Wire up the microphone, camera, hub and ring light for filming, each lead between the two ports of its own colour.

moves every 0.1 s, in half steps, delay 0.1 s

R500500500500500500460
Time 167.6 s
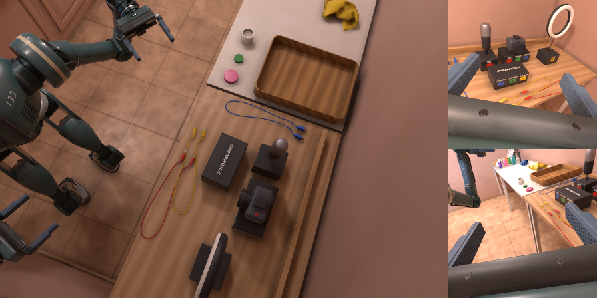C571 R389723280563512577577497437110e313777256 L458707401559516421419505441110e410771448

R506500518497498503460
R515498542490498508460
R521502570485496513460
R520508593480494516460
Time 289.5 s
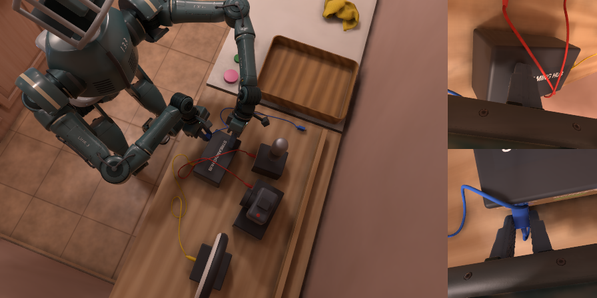C571 R500787360541589479456499410020e430742314 L521775348477581447465442427000e522718450

R505500497
R500500500 L498516500
R498500502500500498500
L500516500
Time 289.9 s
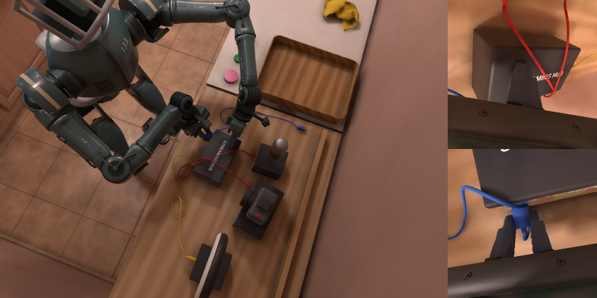C571 R500787360542588477454499411020e430742314 L521775348476581447465442426000e522718450

hold
hold
R491500504
R481498510
R475498513497500495500
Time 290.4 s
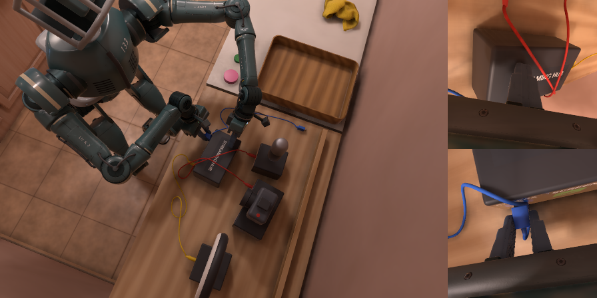C571 R499787361542588478454499411020e430742314 L521775348476581447465442427000e522718450

R475496513494500488500
R475496513491500484500
R475494513492502482500
R474494515490502479500
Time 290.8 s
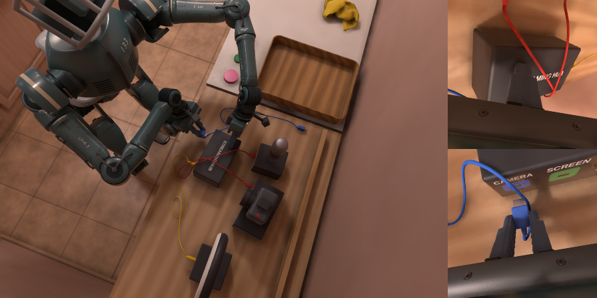C571 R492786364551581473454500411020e429743313 L521775348476581447465442427000e522718450

R477496521490500481500e511486507
R491496541493500486500e535462528
R509494561496500491500e552452551
R523496571e553472565
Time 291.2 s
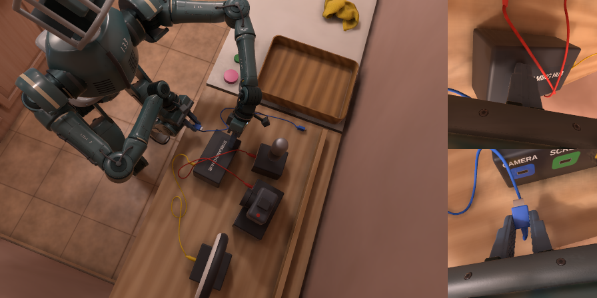C571 R490784373560573469454500411020e435737319 L521775348476581447465442427000e522718450

R527496572500500500500e544494567
R524496559
R518498545
R511500523
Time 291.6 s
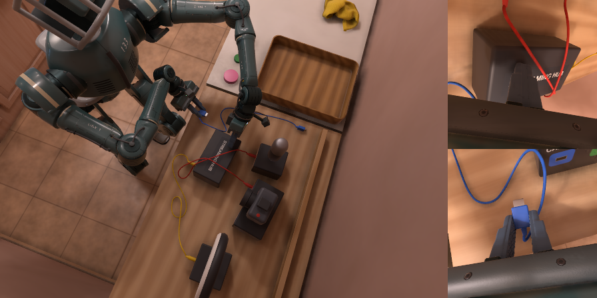C571 R494784386560573468454500411020e442736331 L521775348476581447465442427000e522718450

hold
hold
hold
hold
hold
